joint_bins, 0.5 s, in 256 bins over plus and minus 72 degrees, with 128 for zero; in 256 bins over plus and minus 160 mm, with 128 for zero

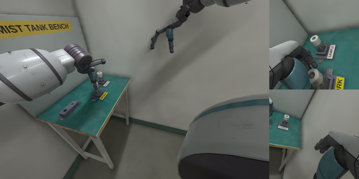R joints 59 138 -38 107 -35 39 158, 518 -657 1104, 0 0 -100, 100 0 0, 119, tips 21 -14 152, 30 130 154, 6 130 155. L joints 125 6 -85 88 57 -75 62, 774 -269 903, -1 -1 -100, -92 39 0, 49, tips 22 -23 153, 34 -93 154, 9 -93 154. Torso joints 288. Base. Camera 233 -64 1250, 52 -60 -61, -75 -66 0

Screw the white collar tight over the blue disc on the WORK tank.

128 128 128 128 128 128 128 255 128 128 128 128 128 128 128 128 128 135 106 120 104 134 81 207 106 128 128 128 128 128 128 128 128 128 128 128 128 128
